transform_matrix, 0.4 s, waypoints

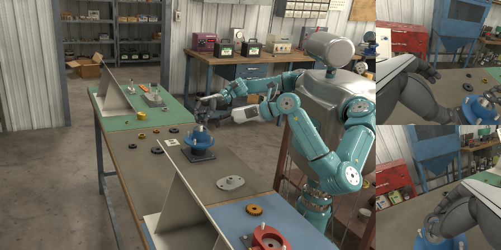R 622 -8 168, 40 67 -63, 86 -50 1, 12, tips 15 29 125, 15 67 125, 7 45 63. L 563 176 234, 23 -73 -64, -96 -29 0, 70, tips 15 -4 125, 21 -90 126, 4 -90 125. Base. Camera 891 1153 657, -17 -90 -40, -99 16 6
right matrix: 0.311 0.864 0.396 0.622 0.549 -0.504 0.667 -0.008 0.776 0.010 -0.631 0.168; gripper: 0.012; thumb: 0.015 0.029 0.125; index: 0.015 0.067 0.125; middle: 0.007 0.045 0.063
left matrix: 0.185 -0.956 0.228 0.563 -0.613 -0.294 -0.734 0.176 0.768 -0.004 -0.640 0.234; gripper: 0.070; thumb: 0.015 -0.004 0.125; index: 0.021 -0.090 0.126; middle: 0.004 -0.090 0.125
base: 0.000 0.000 0.000

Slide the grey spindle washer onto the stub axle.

right matrix: 0.313 0.863 0.396 0.620 0.549 -0.505 0.667 -0.006 0.775 0.009 -0.631 0.150; gripper: 0.000; thumb: 0.016 0.038 0.122; index: 0.016 0.058 0.124
left gripper: 0.071
